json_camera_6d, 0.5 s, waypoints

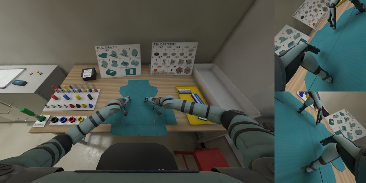R 98 106 741, -12 53 84, -71 -63 30, 81, tips 16 -13 103, 18 89 104, 3 90 105. L -80 105 742, 7 50 87, -41 81 -43, 81, tips 9 11 103, 18 -89 104, 3 -90 105. Base. Head 0 49. Camera 665, 0 -62 -78
{"right": {"position": [0.098, 0.106, 0.741], "rotation": [-0.691, 0.565, -0.451, -0.713, -0.634, 0.298], "gripper": 0.081, "thumb": [0.016, -0.013, 0.103], "index": [0.018, 0.089, 0.104], "middle": [0.003, 0.090, 0.105]}, "left": {"position": [-0.080, 0.105, 0.742], "rotation": [0.912, 0.323, -0.255, -0.406, 0.805, -0.432], "gripper": 0.081, "thumb": [0.009, 0.011, 0.103], "index": [0.018, -0.089, 0.104], "middle": [0.003, -0.090, 0.105]}, "base": [0.000, 0.000, 0.000], "head": [0.001, 0.860]}

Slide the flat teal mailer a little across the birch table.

{"right": {"position": [0.102, 0.084, 0.716], "rotation": [-0.682, 0.572, -0.455, -0.720, -0.633, 0.283], "gripper": 0.081, "thumb": [0.013, -0.011, 0.103], "index": [0.018, 0.089, 0.104], "middle": [0.003, 0.090, 0.105]}, "left": {"position": [-0.078, 0.086, 0.713], "rotation": [0.920, 0.304, -0.246, -0.384, 0.818, -0.429], "gripper": 0.081, "thumb": [0.014, 0.010, 0.103], "index": [0.018, -0.089, 0.104], "middle": [0.003, -0.090, 0.105]}, "base": [0.000, 0.000, 0.000], "head": [0.001, 0.860]}
